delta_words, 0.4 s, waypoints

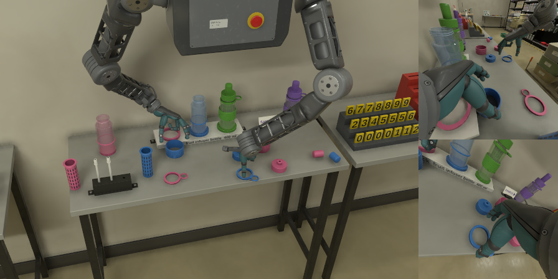R 156 1167 1324, 2 100 1, 17 -1 99, 86, tips 15 -4 125, 24 97 126, 7 97 126, -10 40 66. L -125 1135 1452, 15 81 -57, -97 0 -25, 90, tips 15 6 124, 24 -100 126, 6 -99 126, -10 -40 66. Base. Camera 1213, 1 62 79, 100 -1 0

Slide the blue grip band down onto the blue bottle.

R right 0 close 1t500500500i500499500m500500500r500500500 L down 41 away 1 tipaway 0 open 1t500501501m500500500r500500500 B500500500
